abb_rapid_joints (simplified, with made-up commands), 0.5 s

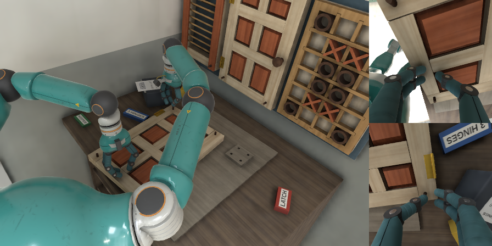R joints 127 49 -91 46 107 -94 -22, 671 -229 66, -1 -1 -100, 71 71 -1, 12, tips 0 -14 144, 12 15 147, -12 15 147. L joints 130 33 -73 110 -70 78 47, 314 -104 56, -13 -16 -98, 53 -85 7, 18, tips 0 18 146, 12 -17 146, -12 -17 147. Torso joints 371. Base. Camera -253 -273 742, 76 -1 -65, 3 -100 6
T_ROB_R: MoveAbsJ [127.1,48.9,-91.2,45.6,107.4,-94.1,-21.5], v10, fine, tool0;
T_ROB_R: g_MoveTo 11.6;
T_ROB_R: Set_thumb [0.0,-13.7,143.9];
T_ROB_R: Set_index [11.5,15.3,146.9];
T_ROB_R: Set_middle [-11.5,14.6,146.5];
T_ROB_L: MoveAbsJ [130.3,32.8,-73.4,110.3,-70.0,78.0,47.4], v10, fine, tool0;
T_ROB_L: g_MoveTo 17.8;
T_ROB_L: Set_thumb [0.0,18.0,145.6];
T_ROB_L: Set_index [11.5,-16.6,146.3];
T_ROB_L: Set_middle [-11.5,-17.3,146.7];
Set_torso [370.6];
Set_base [0.0,0.0,0.0];

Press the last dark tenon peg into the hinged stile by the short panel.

T_ROB_R: MoveAbsJ [125.4,48.6,-91.2,45.5,107.1,-93.2,-21.6], v30, fine, tool0;
T_ROB_R: g_MoveTo 17.9;
T_ROB_R: Set_thumb [0.0,-20.3,147.5];
T_ROB_R: Set_index [11.5,16.0,146.6];
T_ROB_R: Set_middle [-11.5,15.0,146.6];
T_ROB_L: MoveAbsJ [129.9,32.8,-73.6,110.1,-70.1,77.8,47.0], v10, fine, tool0;
T_ROB_L: g_MoveTo 21.0;
T_ROB_L: Set_thumb [0.0,17.9,145.1];
T_ROB_L: Set_index [11.5,-22.6,149.3];
T_ROB_L: Set_middle [-11.5,-16.6,147.0];
Set_torso [369.6];
